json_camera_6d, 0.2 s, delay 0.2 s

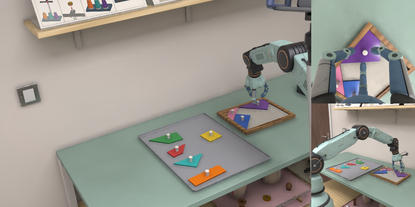R 497 -33 1988, 22 70 68, 63 43 -65, 45, tips 0 -31 146, 26 15 146, -27 15 146. Base. Camera 965, -9 -89 -45
{"arm": {"position": [0.497, -0.033, 1.988], "rotation": [0.746, -0.570, 0.346, 0.629, 0.429, -0.649], "gripper": 0.045, "thumb": [0.000, -0.031, 0.146], "index": [0.026, 0.015, 0.146], "middle": [-0.027, 0.015, 0.146]}, "base": [0.000, 0.000, 0.000]}

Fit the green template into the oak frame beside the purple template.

{"arm": {"position": [0.416, -0.036, 1.967], "rotation": [0.669, -0.595, 0.446, 0.732, 0.421, -0.536], "gripper": 0.047, "thumb": [0.000, -0.032, 0.146], "index": [0.028, 0.016, 0.146], "middle": [-0.028, 0.016, 0.146]}, "base": [0.000, 0.000, 0.000]}
